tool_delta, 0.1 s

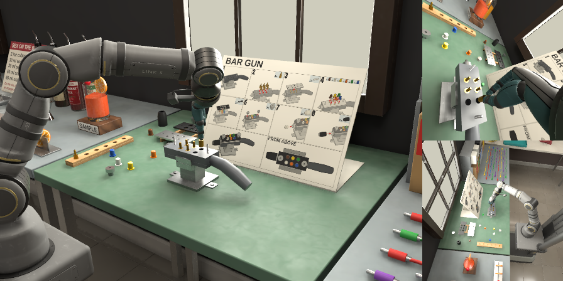R -43 376 984, 0 100 0, -13 0 99, 0, tips 13 32 105, 13 47 106, 5 37 59. Base. Camera 1284, -2 37 93, 100 5 0

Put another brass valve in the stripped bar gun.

R501500508499498500500t501503499i500496498m500500500 B500500500
